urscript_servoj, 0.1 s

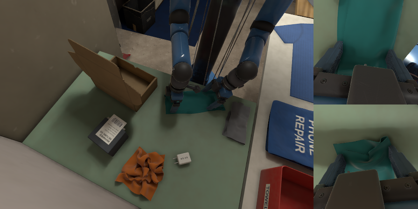R joints -25 19 78 -6 -96 83, 520 -39 16, 6 -10 -99, -86 -51 0, 93. L joints -3 -9 108 22 -84 -56, 429 116 19, 23 -38 -89, -86 -51 0, 94. Torso joints 703. Base. Camera 889 78 702, -41 -23 -88, -45 89 -2
servoj([-0.4343, 0.3310, 1.3588, -0.1126, -1.6793, 1.4543]) # right
rq_move(1) # right
servoj([-0.0440, -0.1585, 1.8919, 0.3860, -1.4713, -0.9804]) # left
rq_move(0) # left
set_torso([0.703])
set_base([0.000, 0.000, 0.0000])

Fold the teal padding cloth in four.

servoj([-0.4568, 0.3634, 1.3046, -0.1248, -1.6487, 1.3831]) # right
servoj([-0.0552, -0.1933, 1.9101, 0.3555, -1.4323, -0.8819]) # left
set_base([0.000, 0.000, -0.0003])
